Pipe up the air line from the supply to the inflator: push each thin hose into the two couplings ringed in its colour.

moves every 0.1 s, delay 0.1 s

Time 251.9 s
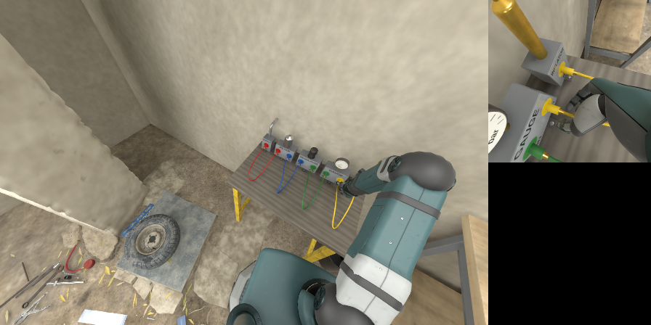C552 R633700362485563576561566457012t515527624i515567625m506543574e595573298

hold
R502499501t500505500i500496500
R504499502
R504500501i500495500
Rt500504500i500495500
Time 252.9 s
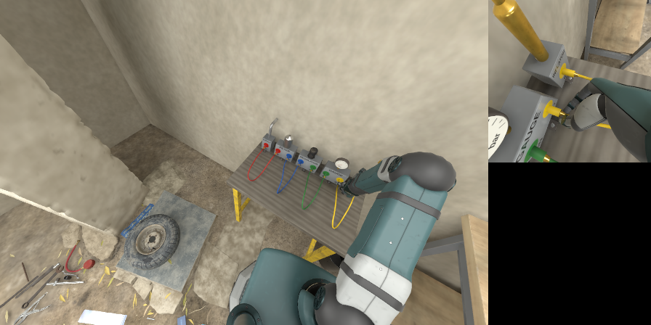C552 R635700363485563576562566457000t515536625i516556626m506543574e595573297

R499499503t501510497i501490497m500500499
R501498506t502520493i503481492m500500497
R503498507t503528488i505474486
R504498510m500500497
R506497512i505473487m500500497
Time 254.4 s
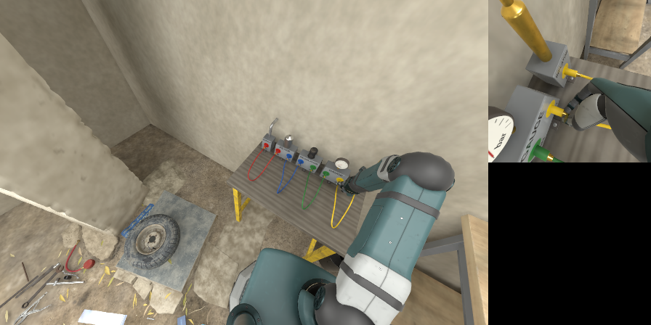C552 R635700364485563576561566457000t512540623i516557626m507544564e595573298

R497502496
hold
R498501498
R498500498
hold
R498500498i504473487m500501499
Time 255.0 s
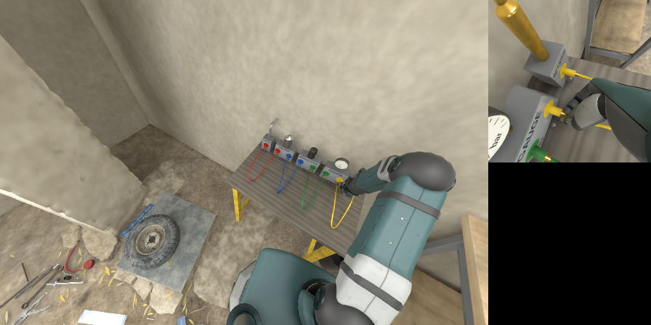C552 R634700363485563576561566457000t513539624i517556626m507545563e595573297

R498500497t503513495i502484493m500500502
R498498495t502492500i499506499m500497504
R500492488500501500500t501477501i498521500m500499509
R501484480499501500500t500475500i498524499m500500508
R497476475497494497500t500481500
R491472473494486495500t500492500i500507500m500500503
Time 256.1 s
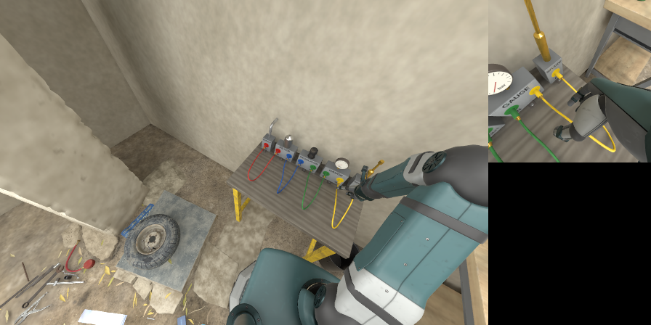C552 R623679341464580547587548485032t515514624i515579625m507543574e586550280

R476471478489467493500
R475472479489466494500
R476473480490467494500
R479476484492471495500
R484482488494478496500
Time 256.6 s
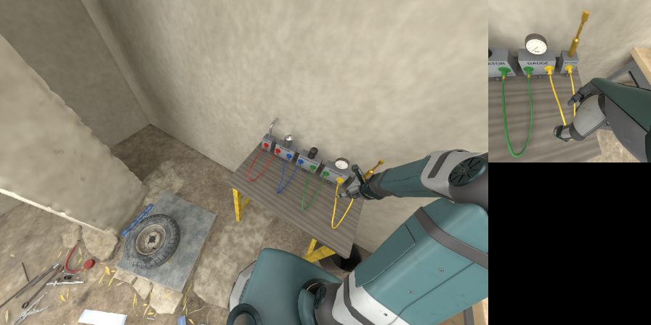C552 R611665329458590508587538530032t515514624i515579625m507543574e575539268

R490490494496488498500
R496497499498496500500
R499500501
hold
R499500500500500500500
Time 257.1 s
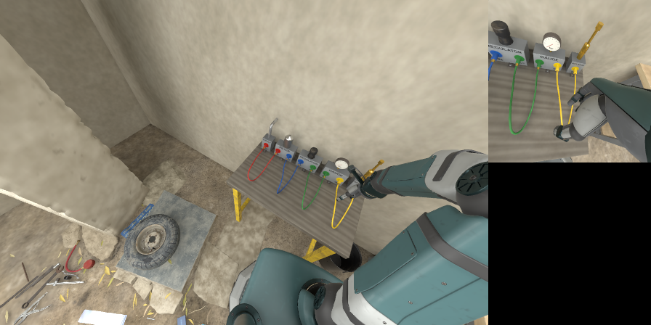C552 R609662327458591501584538538032t515514624i515579625m507543574e573537265

hold
R500500501
hold
hold
hold
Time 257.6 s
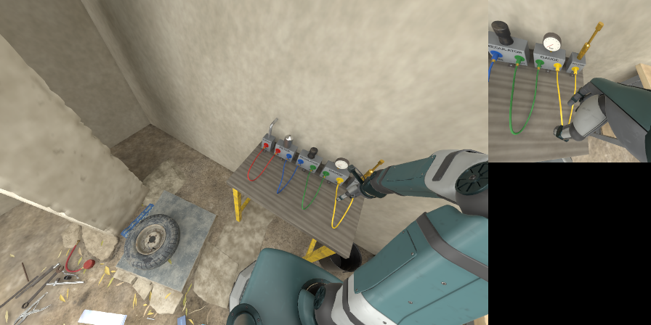C552 R609662327458591501584538538032t515514624i515579625m507543574e573537266

hold
hold
hold
hold
hold
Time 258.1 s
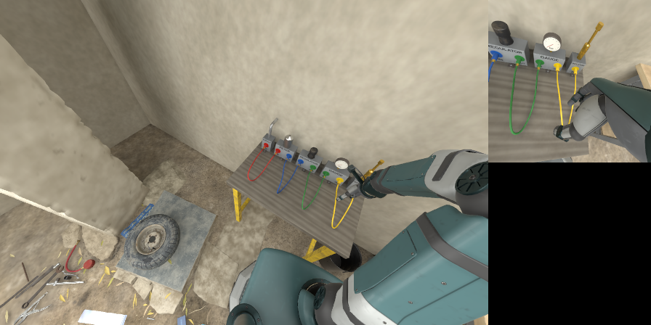C552 R609662327458591501584538538032t515514624i515579625m507543574e573537266

hold
hold
hold
hold
hold
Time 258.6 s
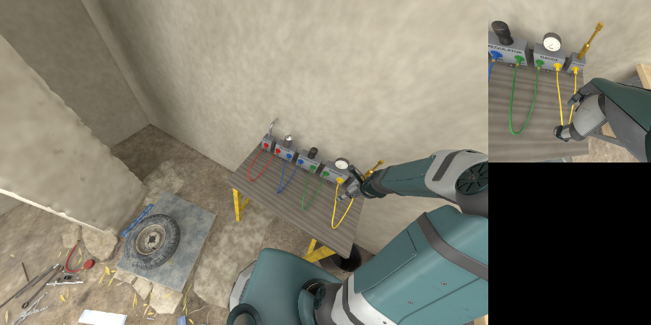C552 R609662327458591501584538538032t515514624i515579625m507543574e573537266

done
